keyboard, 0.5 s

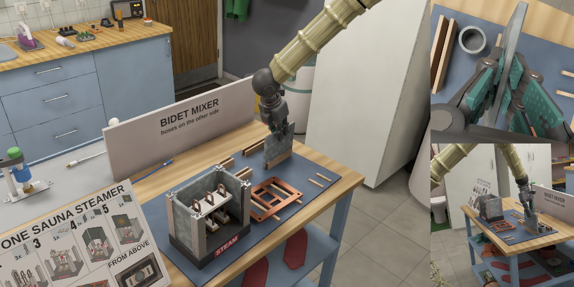R 215 657 1083, 30 92 26, 68 -1 -74, 9. Camera 788, -1 54 84, 100 2 0

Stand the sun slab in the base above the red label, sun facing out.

> a2 r51 s4 q1 x9
